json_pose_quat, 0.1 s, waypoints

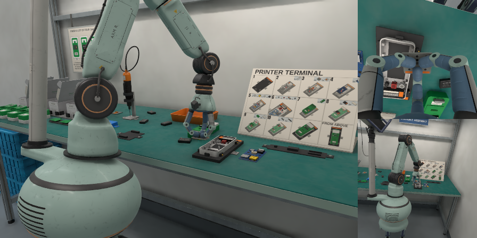R 227 -203 864, -18 1 -98, 31 95 -4, 7, tips 0 -12 132, 10 5 132, -9 5 132. Base. Camera -577 -651 1172, 81 54 -25, 55 -84 -4
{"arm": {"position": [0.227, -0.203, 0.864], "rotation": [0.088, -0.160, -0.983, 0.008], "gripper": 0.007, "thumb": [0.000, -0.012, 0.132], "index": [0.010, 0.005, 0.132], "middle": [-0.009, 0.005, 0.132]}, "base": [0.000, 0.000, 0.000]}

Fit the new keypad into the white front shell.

{"arm": {"position": [0.228, -0.240, 0.853], "rotation": [0.098, -0.248, -0.963, 0.025], "gripper": 0.000, "thumb": [0.000, -0.008, 0.130], "index": [0.004, 0.003, 0.128], "middle": [-0.001, 0.001, 0.126]}}
